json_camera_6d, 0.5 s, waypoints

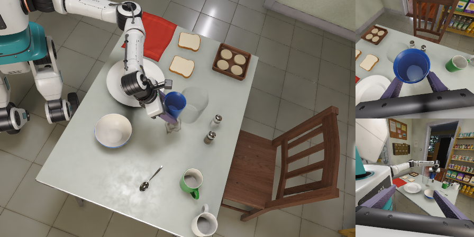R -670 -185 752, 83 -11 54, 31 91 -29, 128. L -27 -26 1054, 40 30 87, 24 88 -41, 68. Camera 1134, 16 -43 -89
{"right": {"position": [-0.670, -0.185, 0.752], "rotation": [0.461, -0.409, -0.787, 0.308, 0.906, -0.291], "gripper": 0.128}, "left": {"position": [-0.027, -0.026, 1.054], "rotation": [0.886, -0.371, -0.278, 0.238, 0.879, -0.413], "gripper": 0.068}}

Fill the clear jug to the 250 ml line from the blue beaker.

{"right": {"position": [-0.670, -0.186, 0.752], "rotation": [0.461, -0.410, -0.787, 0.308, 0.906, -0.291], "gripper": 0.128}, "left": {"position": [0.032, -0.058, 1.080], "rotation": [0.783, -0.593, -0.189, 0.523, 0.791, -0.317], "gripper": 0.065}}
